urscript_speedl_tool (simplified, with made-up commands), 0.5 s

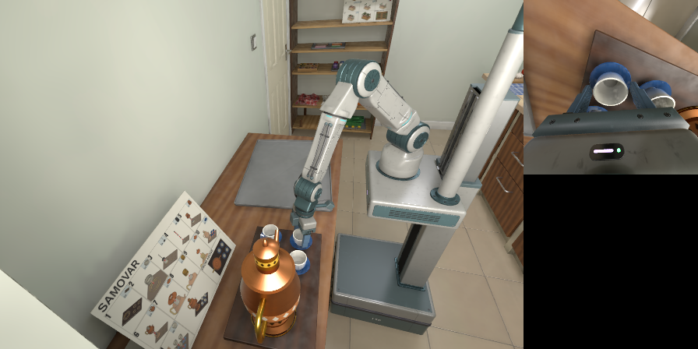R 80 767 614, -10 99 -2, 24 0 -97, 71. Camera 827, -5 61 79, 100 8 0

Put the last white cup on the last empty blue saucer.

speedl(in_tool([-0.017, -0.029, -0.139, 0.01, 0.00, 0.06]), a=5)
rq_move(91)
